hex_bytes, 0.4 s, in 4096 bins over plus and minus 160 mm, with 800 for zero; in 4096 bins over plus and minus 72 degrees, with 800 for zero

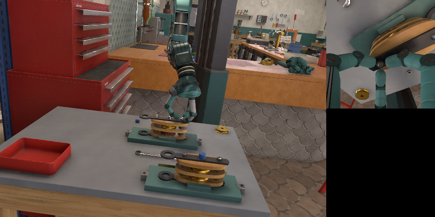R 102 337 874, 0 100 0, -43 0 90, 19, tips 0 -18 137, 16 9 136, -15 9 136. Base. Camera 1277, 3 33 94, 100 -10 0

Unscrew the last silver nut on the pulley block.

8027FA8108068016E9F2E8008317E97C47DF7D68447D97DA800800800
